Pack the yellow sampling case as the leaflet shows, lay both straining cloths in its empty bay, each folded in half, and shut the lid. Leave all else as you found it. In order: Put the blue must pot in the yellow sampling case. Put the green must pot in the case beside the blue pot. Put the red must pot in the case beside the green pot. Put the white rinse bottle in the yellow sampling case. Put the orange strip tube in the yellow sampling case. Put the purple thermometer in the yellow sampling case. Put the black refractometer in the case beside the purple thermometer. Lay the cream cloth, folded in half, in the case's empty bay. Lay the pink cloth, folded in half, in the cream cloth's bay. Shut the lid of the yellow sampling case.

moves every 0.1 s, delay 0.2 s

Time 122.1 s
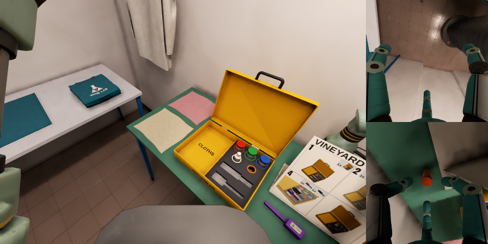C546 R655652338500600500400500507063t500460647i534520647m466520646e636566275 L387531304500600500600500501142t500582647i571459647m429459647e451498303 E500546

R499516497t500505500i496497500m504498500
R500520498t500505500i496497500m504498500
R500520497t500505500i496497500m504498500
R499517498t500505500i496498500m504498500
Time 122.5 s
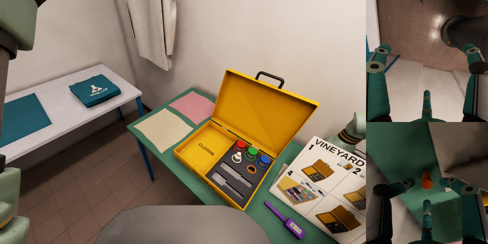C546 R655656337500600500400500507054t500465647i531518647m469518646e635568275 L387531304500600500600500501142t500582647i571459647m429459647e451498303 E500546

R499510497t500505500i496498500m504498500
Rt500505500i496498500m504498500
Rt500505500i496498500m504498500
Rt500505500i496498500m504498500
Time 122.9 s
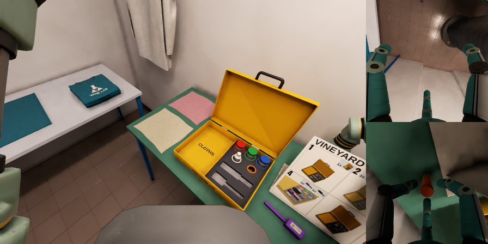C546 R655662337500600500400500507043t500471647i526515647m474515646e634571277 L387531304500600500600500501142t500582647i571459647m429459647e451498303 E500546

R499498499t500505500i496498500m504498500
Rt500505500i496498500m504498500
Rt500505500i496498500m504497500
Rt500505500i496497500m504497500
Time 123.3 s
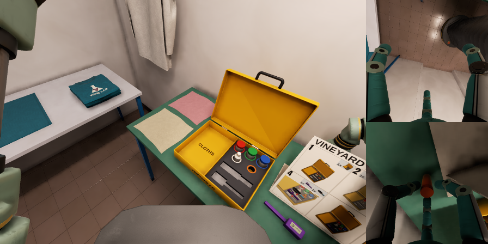C546 R655662337500600500400500507032t500478647i522513647m478513646e634571277 L387531304500600500600500501142t500582647i571459647m429459647e451498303 E500546

Rt500505500i496497500m504497500
Rt500501500i496497500m499500500
Rt500502499i498499499m502499499
Rt500507497i493496496m508495496
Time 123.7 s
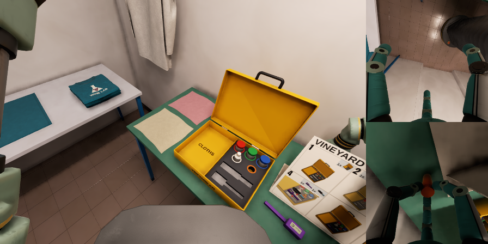C546 R655662337500600500400500507024t500482647i518510647m481511647e634571277 L387531304500600500600500501142t500582647i571459647m429459647e451498303 E500546

Rt500510495i489494494m513492494
Rt500510495
Rt500509496
hold
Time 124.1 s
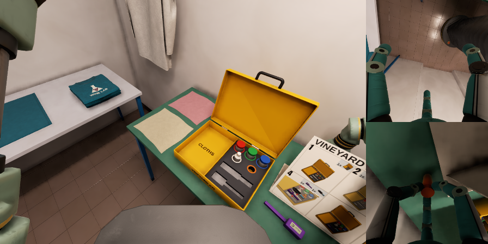C546 R655662337500600500400500507022t500483646i517510646m482511646e633571277 L387531304500600500600500501142t500582647i571459647m429459647e451498303 E500546

hold
R498485499
R498470499
R496453502e506473494
R493442503500500501500
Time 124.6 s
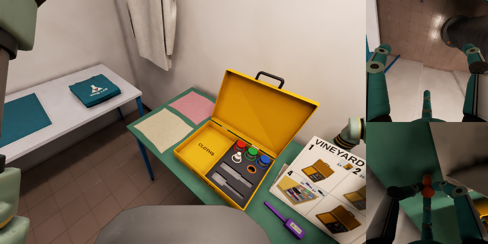C546 R655661337500600500400500507022t500484646i517510646m482511646e634571277 L387531304500600500600500501142t500582647i571459647m429459647e451498303 E500546

R489435506501500502500
R487433507
R484433507501500502500
R481434505501500502500t500510496i488493494m514492494
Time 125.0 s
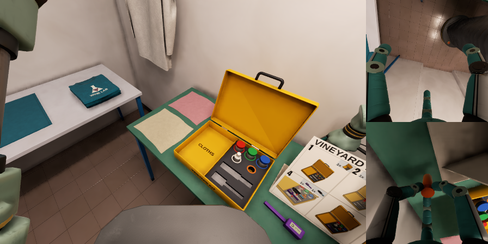C546 R653645338499600500400499507022t500484646i517510646m482511646e637562273 L387531303500600500600500501142t500582647i571459647m429459647e451499304 E500546

R476435500503501502500t500511495i486492493m515491492
R472437496504501501500t500512494i484491491m517490491
R468439492506501500500
R464441491507501500500
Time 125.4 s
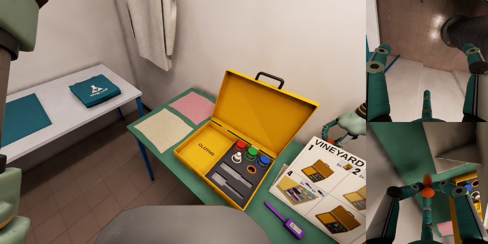C546 R648624341497600502400497507021t500484646i517509646m482511646e638554270 L387531304500600500600500501142t500582647i571459647m429459647e451499304 E500546

R461443490508501500500i485492492
R458447492508502500500
R451458497506502500500
R446473502504502500500t500510496i487493494m514492493
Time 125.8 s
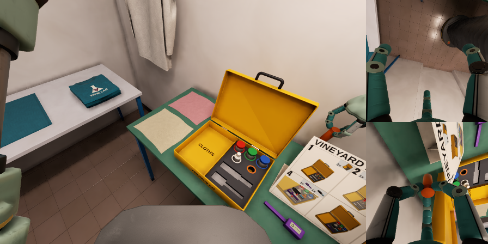C546 R637604339497599510400496508021t500484646i516509646m482510646e641549262 L387531304500600500600500501142t500582647i571459647m429459647e451499304 E500546

R443497503500503500500t500508496i490494495m512493494
R445520502497504500500e491498524
R449537498494504500500
R453546494493504500500i489495495
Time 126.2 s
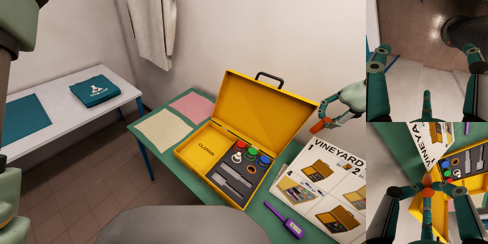C546 R620594339498599516401496510021t500484646i516509646m482511646e641547263 L387531304500600500600500501142t500582647i571459647m429459647e451499304 E500546

R456549492493504500500
R457550491494505500500
R458551491495505500500t500509496i488494494m513493494
R458551491496504500500i489494495m512494495
